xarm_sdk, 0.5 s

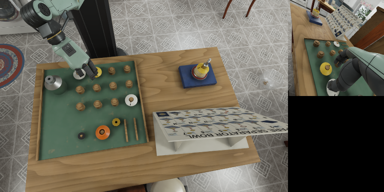R 429 4 73, 0 1 -100, 78 62 1, 68, tips 19 13 149, 31 99 150, 8 100 150, -13 49 79. Base. Camera 821 172 707, -34 11 -94, 15 99 6
arm.set_servo_cartesian([428.8, 3.6, 72.6, 179.5, -0.3, 128.5])
arm.set_gripper_position(500)
arm.move_thumb(19.4, 12.6, 148.7)
arm.move_index(30.8, 99.3, 150.0)
arm.move_middle(8.3, 99.6, 150.4)
arm.move_ring(-13.3, 48.5, 79.4)
base.move(0.0, 0.0, 0.0)

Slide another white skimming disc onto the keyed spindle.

arm.set_servo_cartesian([423.8, -41.5, 61.1, 180.0, -0.1, 134.5])
arm.set_gripper_position(502)
arm.move_thumb(19.3, 12.0, 148.7)
arm.move_index(30.8, 99.4, 150.0)
arm.move_middle(8.3, 99.8, 150.4)
arm.move_ring(-13.3, 48.1, 79.1)
